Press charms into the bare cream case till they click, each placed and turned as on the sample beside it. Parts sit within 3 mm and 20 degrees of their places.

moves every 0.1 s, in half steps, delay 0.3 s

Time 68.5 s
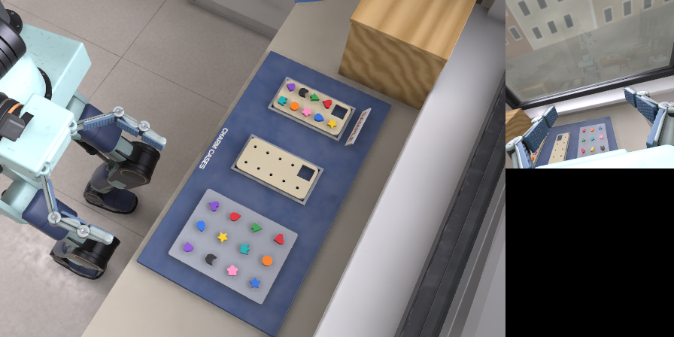C566 R468685320588530462460503408138e359628410

hold
E500495
E500481
E500461
E500437
E500414
E500392
E545417
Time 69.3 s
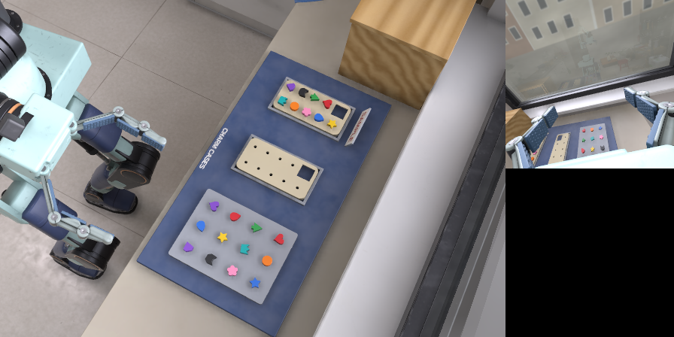C566 R468685320588530462460503408138e359628410

E597452
E642482
E665494
E676498
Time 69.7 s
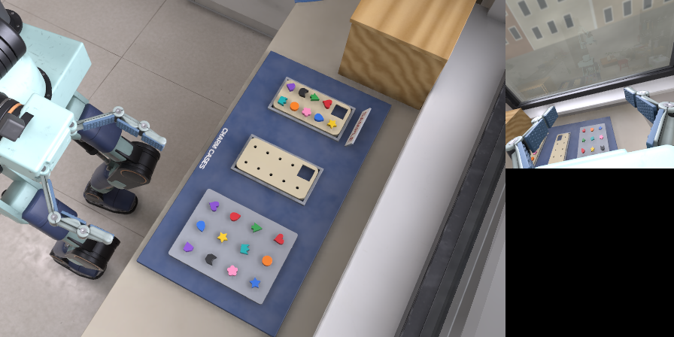C566 R468685320588530462460503408138e359628410

E630549
E574605
E529646
E509657
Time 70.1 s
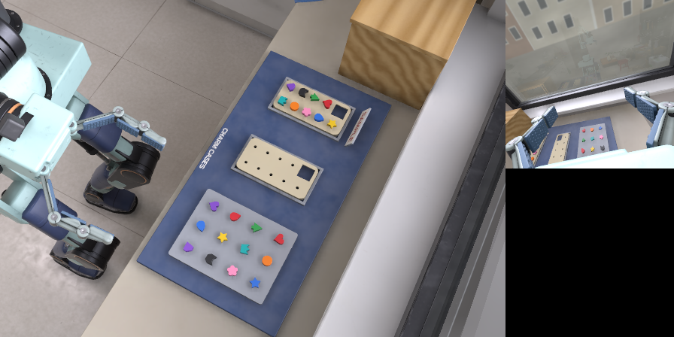C566 R468685320588530462460503408138e359628410

E503652
E501638
E500622
E500601
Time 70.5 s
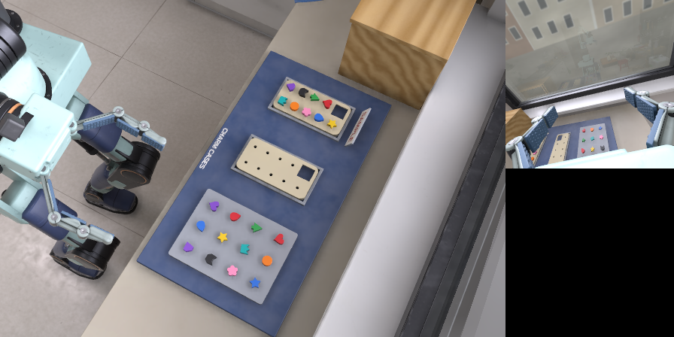C566 R468685320588530462460503408138e359628410

E500578
E500553
E500530
hold
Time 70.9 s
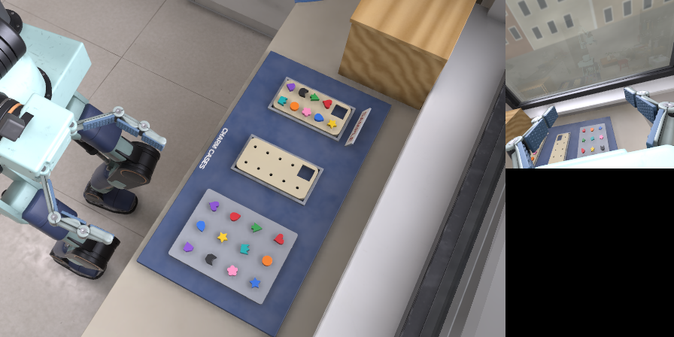C566 R468685320588530462460503408138e359628410

hold
hold
hold
hold
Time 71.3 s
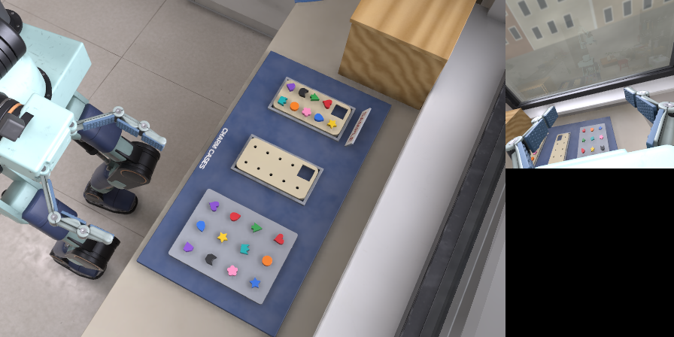C566 R468685320588530462460503408138e359628410

hold
R513518501503500503460
R529540499508500506460
R544564502513500511460e543482458
R549580506514502513460e549484447
R548588511515502517460e564484451
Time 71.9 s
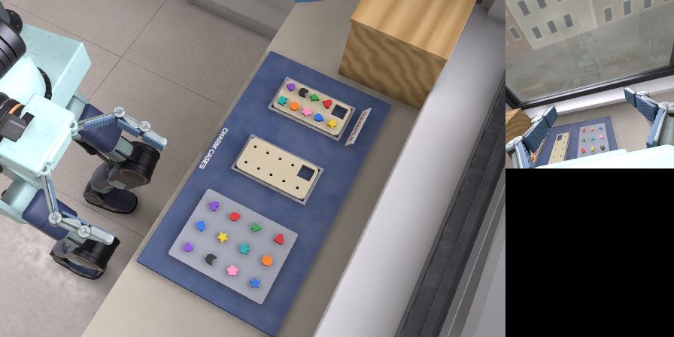C566 R469686320588531463460503408138e360627410

R545592514513502519460e577486462
R542598519513502519460e584490465
R536598522511502520460
R529596524510500522472
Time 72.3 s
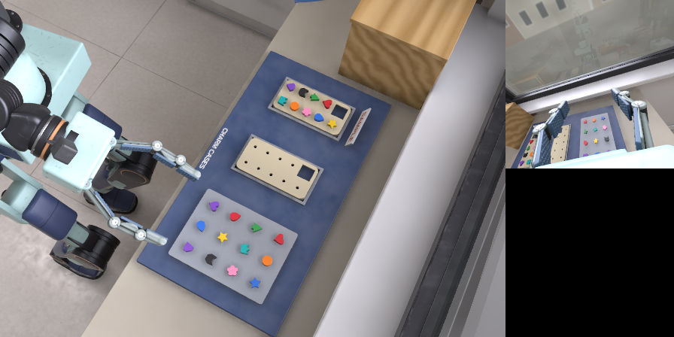C566 R479702321584543466459509409089e371624400

R523598527508500523500
R518600531508502525500
R513600534506502525500
R506594532504502524500
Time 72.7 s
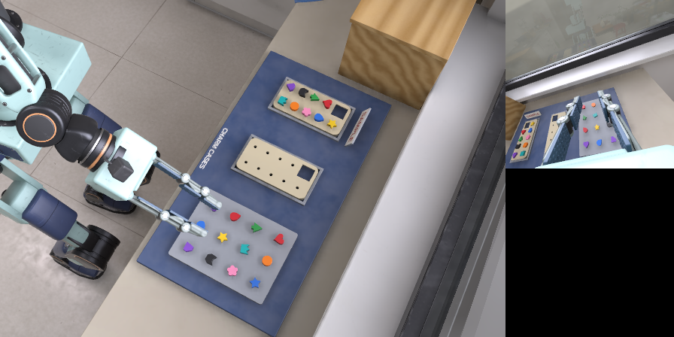C566 R487724326575558470456510411032e390622393

R497586530502502524500
R494570526501500520500
R495552520502500516500
R495532512500500510500
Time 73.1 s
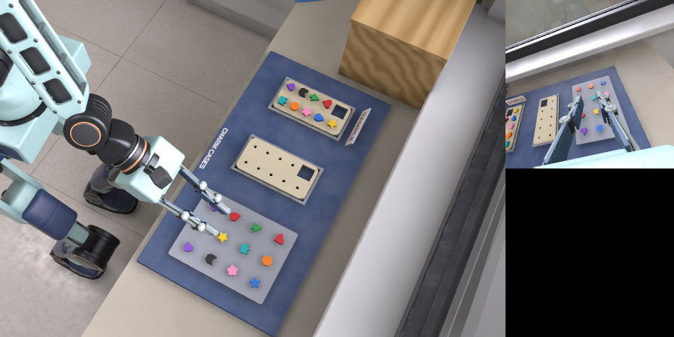C566 R490745332563572471454505412032e408625390

R498518507
R499508504500500502500
hold
hold
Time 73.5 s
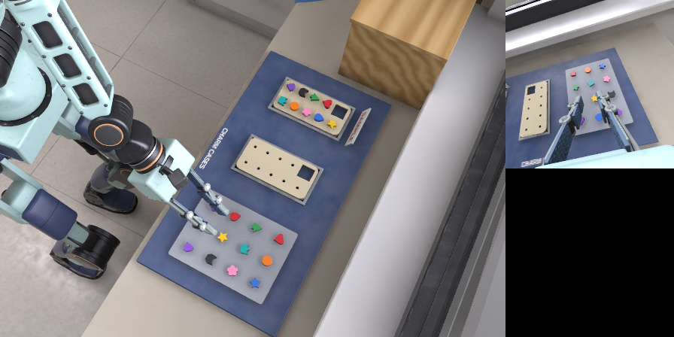C566 R489757336554579472453500412032e418627390

R506512490
R512528483500502500500
R516536480
R515532484
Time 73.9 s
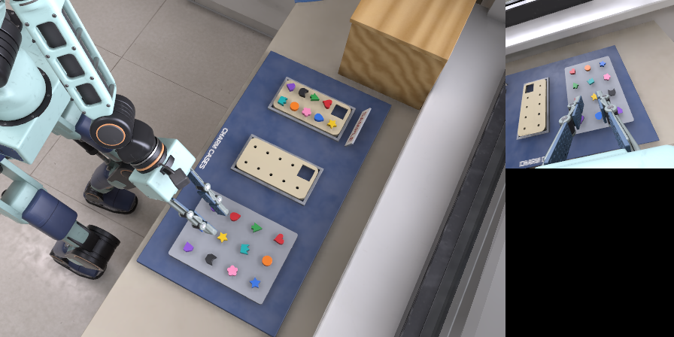C566 R488758337553580472453500412032e419628390

R511528487
R512524491
R509518494
R505510497
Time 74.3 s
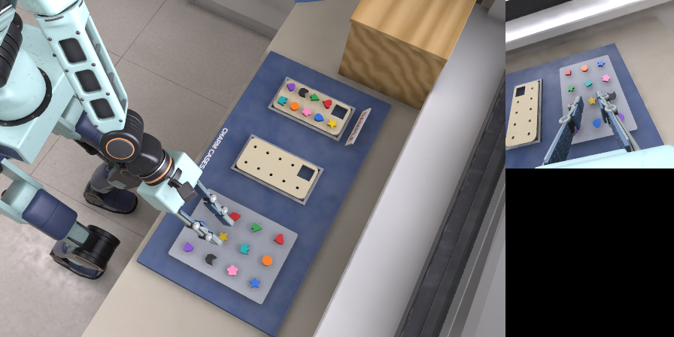C566 R491765333553580471452500412032e429632388

R502504500
R502502500
hold
hold
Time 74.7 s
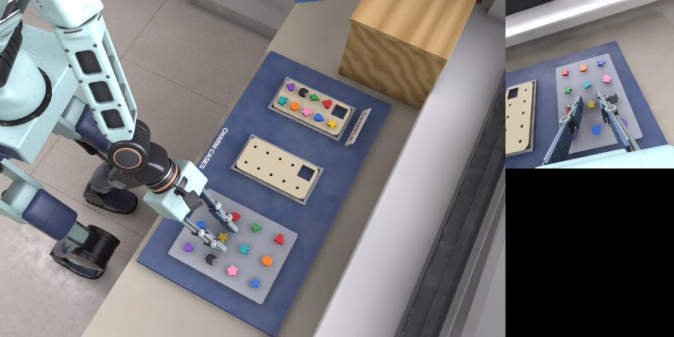C566 R493769332553580471452500412032e435636387

R498500500500500500468
hold
hold
hold
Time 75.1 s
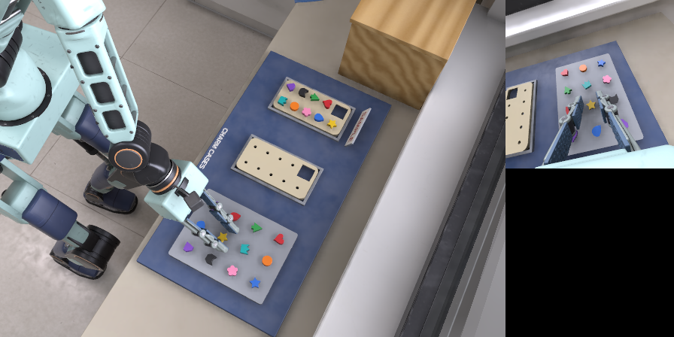C566 R494769332553580471452500412032e435636387

hold
hold
hold
hold
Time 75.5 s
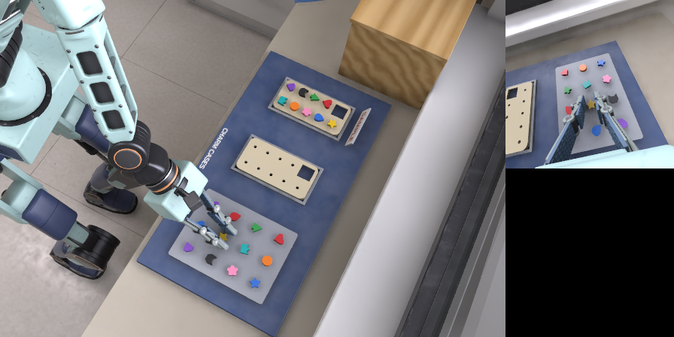C566 R493769332553580471452500412021e435636387

R500488500
R502476501
R515466513
R532464523
R550470535
R562478544
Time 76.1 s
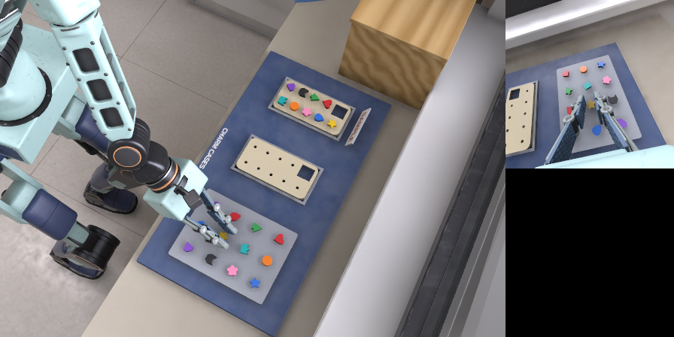C566 R493767332553580471452500412021e432634387

R570488551e520508540
R570492551e527512543
R570496549e529516540
R568498549e529518532
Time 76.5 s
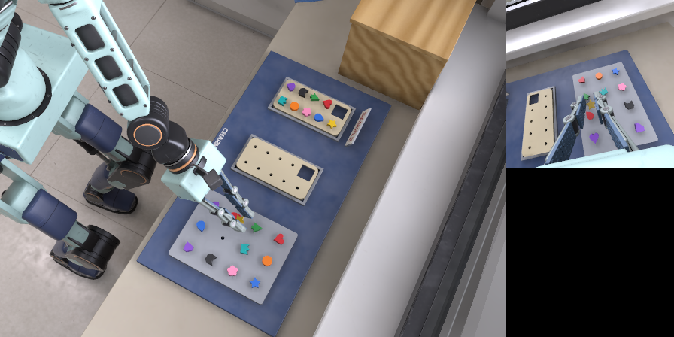C566 R504760339553580471452500412021e429632392

R568504549e532520529
R568508549e536524528
R555516540501498498500e535526524
R540522529
